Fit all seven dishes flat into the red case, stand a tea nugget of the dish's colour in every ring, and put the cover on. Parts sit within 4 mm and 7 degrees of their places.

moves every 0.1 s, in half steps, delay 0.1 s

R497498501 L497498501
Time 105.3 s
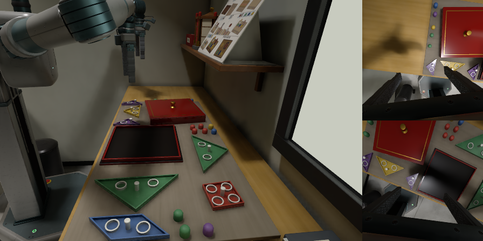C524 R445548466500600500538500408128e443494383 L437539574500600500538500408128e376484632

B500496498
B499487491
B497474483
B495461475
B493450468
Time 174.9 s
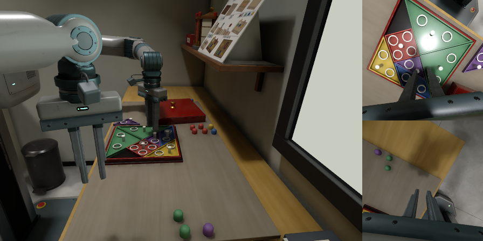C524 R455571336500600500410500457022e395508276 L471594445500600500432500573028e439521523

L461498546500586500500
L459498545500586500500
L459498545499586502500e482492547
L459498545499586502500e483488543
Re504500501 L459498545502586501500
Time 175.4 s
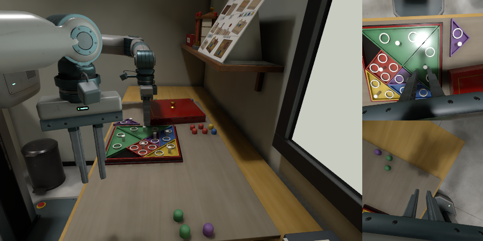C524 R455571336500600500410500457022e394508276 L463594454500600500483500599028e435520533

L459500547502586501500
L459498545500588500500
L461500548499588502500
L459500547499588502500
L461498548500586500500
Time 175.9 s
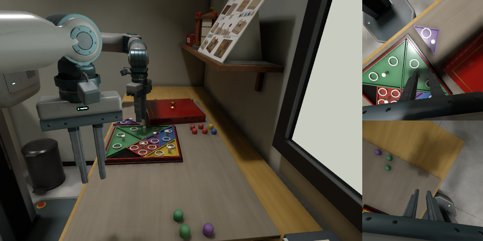C524 R455571336500600500410500457022e394508276 L455594463500600500542500591028e431517543

L459498545500586500500
L459498545500586500500
L459498545502586501500
L461498548502586501500
L459498545501586503500
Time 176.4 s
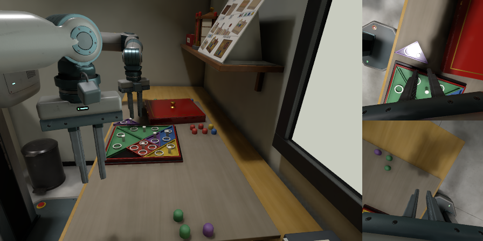C524 R455571336500600500410500457022e394508276 L448594472501600500586499552028e425517552

L462498544499582502500
L465498541499576502500
L472500533500562500500
L479500525500544500500
L487500514500526500500
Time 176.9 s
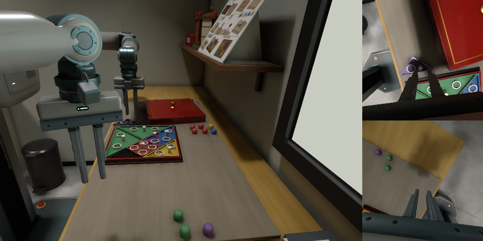C524 R455571336500600500410500457022e394508276 L441594479501600500600499502028e419516560

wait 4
L497498501
hold
L497498503
hold
L497498503
hold
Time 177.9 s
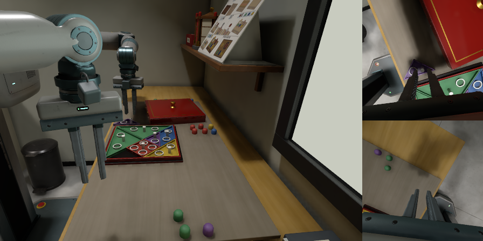C524 R455571336500600500410500457022e394508276 L440594481500600500600500494028e418516562

hold
L497510501e504498495
Re504498501 L497524501e503508497
L497538501
L497542501
L495544503
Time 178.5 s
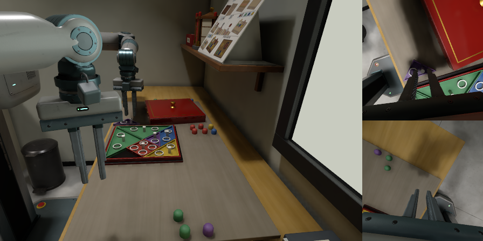C524 R455571336500600500410500457022e394508276 L440597481500600500600500494028e418517562

L497538503
L497526501
hold
L498506499500500500500
L497502501
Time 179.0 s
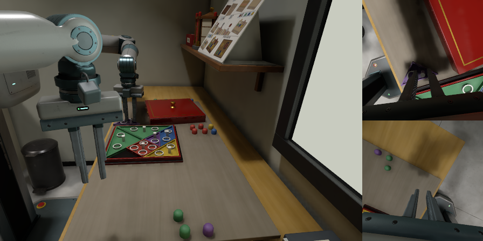C524 R455571336500600500410500457022e394507276 L440604481500600500600500494028e418522561

hold
L499500502500500500481
hold
hold
L497498501
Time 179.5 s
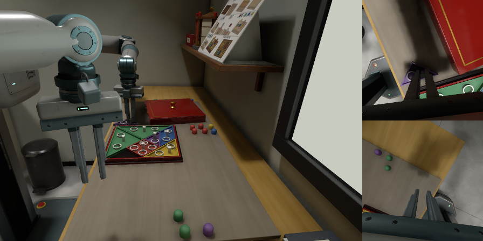C524 R455571336500600500410500457022e394507276 L440604481500600501600500494013e418522561

hold
L497498501500500500495
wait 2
L499484497
L501466490
L505442466
L510426440
L516428402
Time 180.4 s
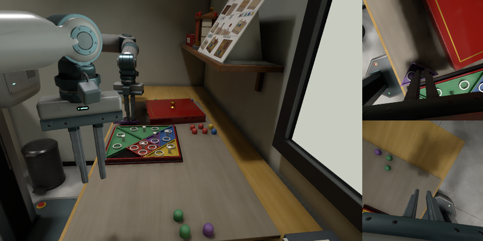C524 R455571336500600500410500457022e394507276 L441599478500600500600500494013e419520560

L524438373e576464382
L527460351e582474359
L531476339
L531490333
L531496333499502497500
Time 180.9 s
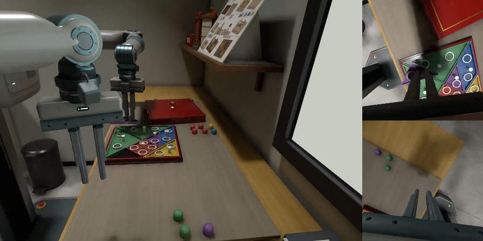C524 R455571336500600500410500457022e394507276 L446589452499600501600501494013e434513538

L529500333
L529506334
L527520345
L525536363
L519542394
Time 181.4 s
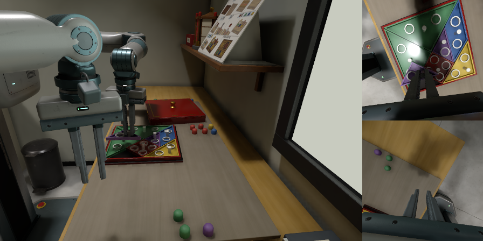C524 R455571336500600500410500457022e395507276 L453591419500600502600500494013e443515505

L514540429
L507526460
hold
L499504496
hold
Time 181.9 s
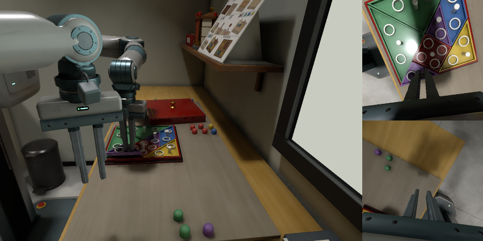C524 R455571336500600500410500457022e395507276 L455597407500600501600500494013e443520490

hold
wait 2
L497500501
L497504501500498500500
L497506501
L497506501
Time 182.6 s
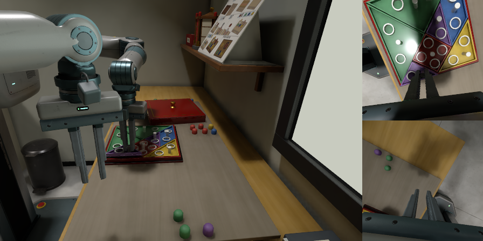C524 R455571336500600500410500457022e395507276 L455598407500600501600500494013e443520490

L497506501
L497508501
L497510501
L497512501
L497512501
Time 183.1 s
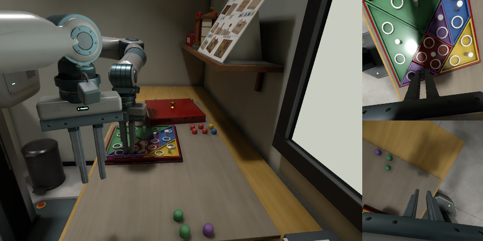C524 R455571336500600500410500457022e395507276 L455600407500600501600500494013e443522490

L497512501
L497510501
hold
hold
hold
L497500501500500500510
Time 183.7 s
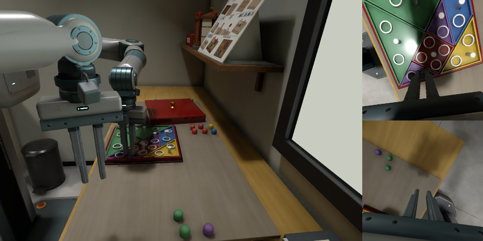C524 R455571336500600500410500457022e395507276 L455602407500600501600500494013e443523489

L497500501500500500509
hold
hold
R501496503 L499492504
R512498502 L499476504
R534498501500500500514 L498454512
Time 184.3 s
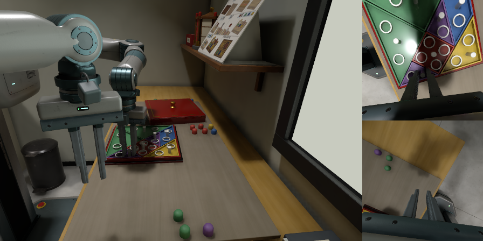C524 R455571336500600500410500457022e395507276 L455602407500600501600500494022e443523489

R564498498 L494428532
R596498498 L488408559
R623500497 L483396595
R640510497498498499500 L476392627
R651530496 L472392651
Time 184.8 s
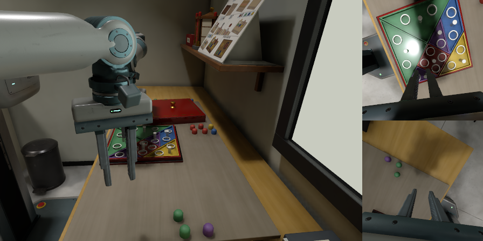C524 R471572335499600500410499457036e404506281 L454587416501600501600499494022e443515498

R654552495499498497500e603510575 L468404662e468438658
R654574495 L466428668e457452659
R650586494499498496500 L466456670
R641594495 L465478672
R620588494 L467490673
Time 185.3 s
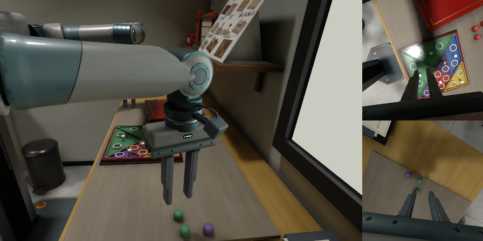C524 R502584334499600500410499456036e424509296 L448572448501600500600499494022e437504529

R590572497 L467496673
R558550498 L465498672
R532528500 L465498672e391506649
L466498670e384508638
L466498670e374508630
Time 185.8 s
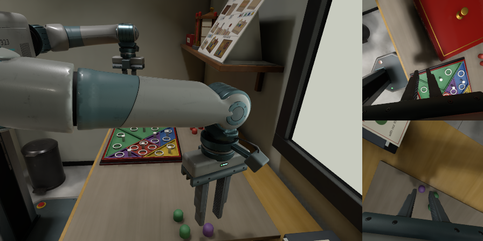C524 R517596334500600500410500456036e435516309 L442571482501600500600499494022e419505560

L466500670e364510623
L468502671
L468500671
L468498669
L468498664500500500500
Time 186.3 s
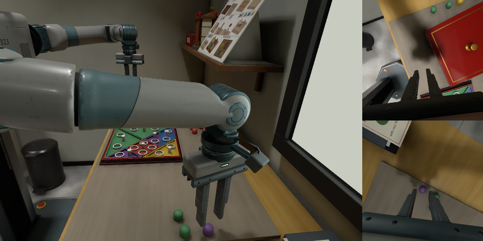C524 R517596334500600500410500456036e436516309 L436571515501600500600499494022e392507584

L470498652
L473498630e389506543
L480498597
L486498565502500501500
hold
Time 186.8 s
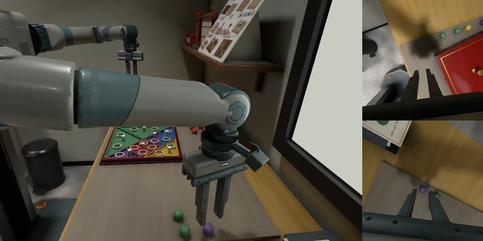C524 R517596334500600500410500456036e436516309 L431571542501600500600499494022e366509596

hold
L498498506
hold
hold
hold
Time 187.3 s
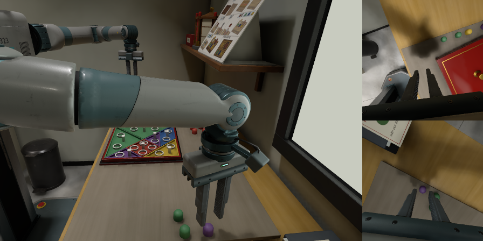C524 R517596334500600500410500456036e436516310 L430571545500600500600500494022e363509597

R497508497500498500500
R497520497
R497532497499498502500
R498538499
R498536499
R498530499
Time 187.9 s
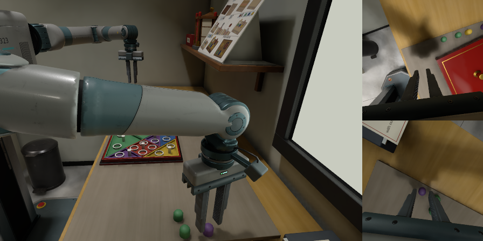C524 R517601334499600499411499455036e437518310 L430571545500600501600500494022e363509597

R498522499
hold
hold
hold
R497500501500500500485
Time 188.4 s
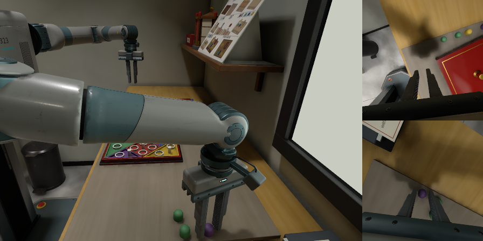C524 R517605334499600499411499455036e437520311 L430571545500600501600500494022e363509597

hold
hold
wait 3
R495484503
R491468508
R476442521501496498500
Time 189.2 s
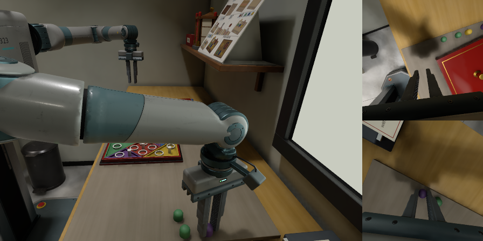C524 R517605334499600499411499455023e437520311 L430571545500600500600500494022e363509597

R457424540501492498500
R431422567500488500500
R411432588502484501500
R395456604501482503500
R388476612501480503500e484482484
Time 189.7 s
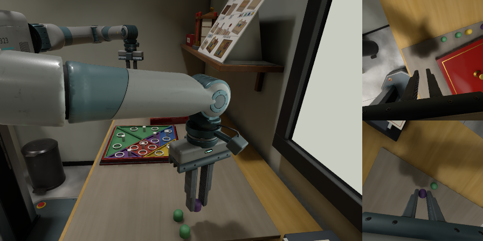C524 R508593343500600499414500450023e432514305 L430571545500600500600500494022e363509597

R383492615499480502500
R383496617499480502500
R383498617501480503500
R383500617501480503500
R383500617501480503500
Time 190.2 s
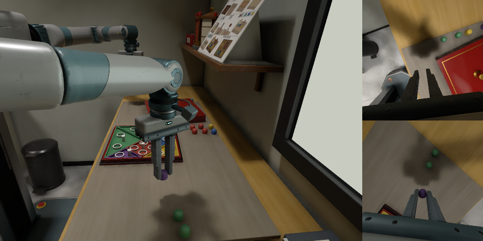C524 R486590365500600499421499438023e430511302 L430571545500600500600500494022e363510597

R382500618502480501500e530498536
R382500618502480501500e537498546
R383500617501480503500e545496560
R386504611501482503500
R395508604501482503500
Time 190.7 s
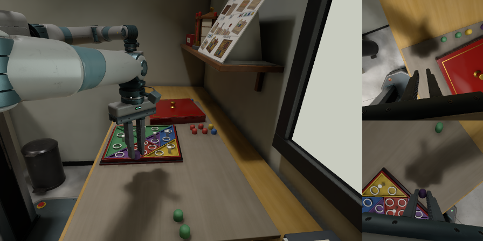C524 R464590388501600499430500428023e436511309 L430571545500600500600500494022e363510597

R412526584501486503500
R435542562501488503500
R458548537
R477542518
R489528507
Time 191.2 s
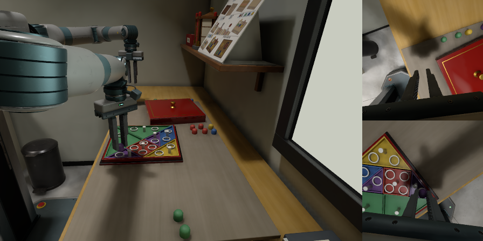C524 R448595404500600499437499422023e444515321 L430571545500600500600500494022e363510597

hold
hold
hold
hold
hold
hold
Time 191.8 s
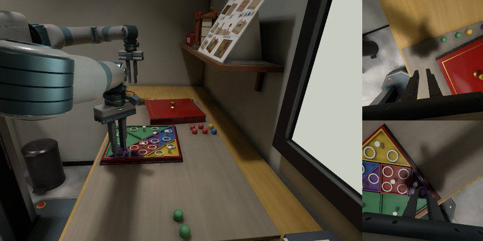C524 R447599405499600499438499422023e444517322 L430571545500600500600500494022e363510597

R497498497
R497498495
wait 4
R500500500501500498500
R499502502
hold
R497504501
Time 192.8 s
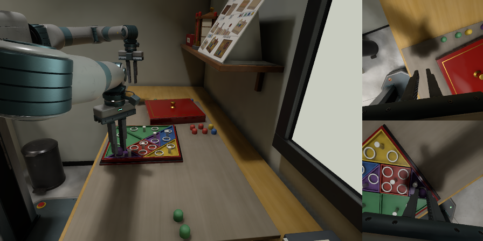C524 R447599405500600499438499422023e444517322 L430571545500600500600500494022e363510597

R498504499
R498506499
R499508497
R498510499
R498510499
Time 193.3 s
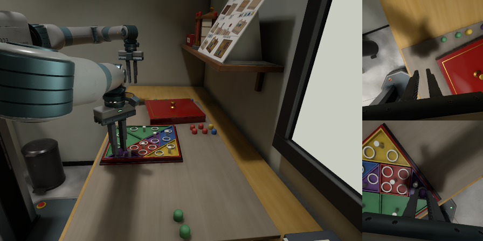C524 R447600405500600499438499422023e444518322 L430571545500600500600500494022e363510597

R498508499
R499506497
R499504497
hold
hold
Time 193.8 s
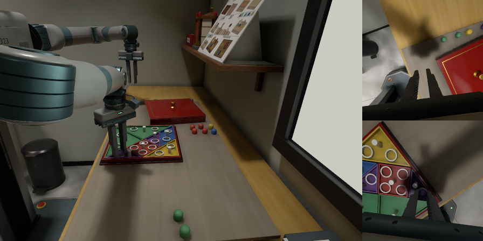C524 R447602406500600499438499422023e444519322 L430571545500600500600500494022e363510597

R499500497500500500507
hold
hold
hold
R498492499
R498480499
